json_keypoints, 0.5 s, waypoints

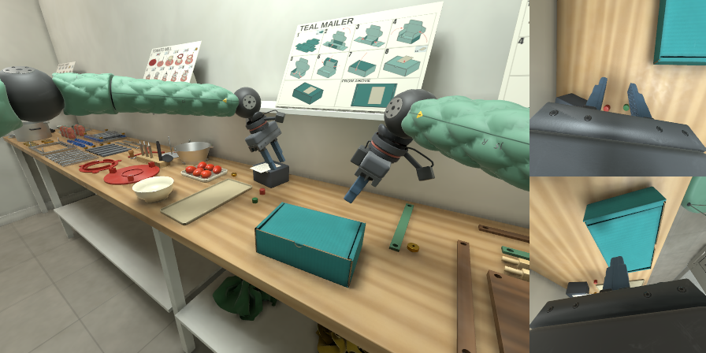R 874 -276 970, 1 42 -91, -100 2 0, 0. L 1010 -20 973, 21 -37 -90, -94 20 -29, 38. Base. Camera 354 -344 1229, 80 46 -39, 48 -88 -3
{"right": {"points": [873.3, -326.0, 1078.6, 884.4, -276.1, 969.5, 864.5, -275.7, 969.5]}, "left": {"points": [985.0, 25.1, 1081.0, 982.7, -14.1, 964.0, 1036.9, -25.5, 981.1]}, "base": [0.0, 0.0, 0.000]}

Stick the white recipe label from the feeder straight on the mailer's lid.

{"right": {"points": [872.6, -323.8, 1081.2, 883.9, -273.7, 972.2, 863.9, -273.3, 972.2]}, "left": {"points": [1011.2, 131.5, 1059.4, 1047.0, 96.7, 945.4, 1096.1, 78.4, 985.5]}, "base": [0.0, 0.1, 0.000]}
